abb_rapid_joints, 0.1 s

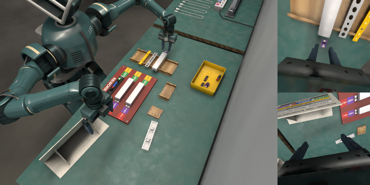R joints 116 51 -96 94 -72 104 -136, 460 -269 994, 0 0 -100, 0 100 0, 110. L joints 104 88 -108 109 -91 86 -62, 366 452 806, 0 0 -100, -99 -13 0, 34. Torso joints 260. Base. Camera 810 -506 1682, -35 50 -79, 83 56 -1
T_ROB_R: MoveAbsJ [116.3,51.2,-95.6,94.3,-72.2,103.6,-135.6], vmax, fine, tool0;
T_ROB_R: g_MoveTo 110.0;
T_ROB_L: MoveAbsJ [104.0,88.2,-108.1,108.8,-90.8,86.1,-62.0], vmax, fine, tool0;
T_ROB_L: g_MoveTo 34.0;
Set_torso [259.7];
Set_base [0.0,0.0,0.0];

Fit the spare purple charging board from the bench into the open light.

T_ROB_L: MoveAbsJ [102.7,88.1,-108.7,108.3,-91.4,84.3,-64.1], vmax, fine, tool0;
